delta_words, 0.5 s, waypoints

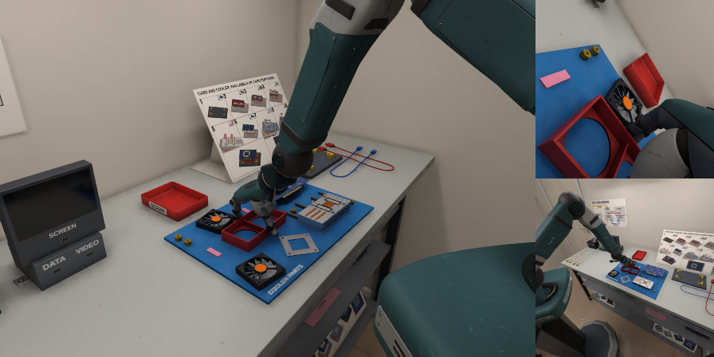R -24 449 697, 13 97 19, -82 0 57, 93, tips 15 -8 124, 21 99 126, 4 102 126. Base. Camera 478, 1 43 90, 100 -2 0

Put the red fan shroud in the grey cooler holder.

R right 0 tipaway 0 close 12t500510500i500505499m500490500
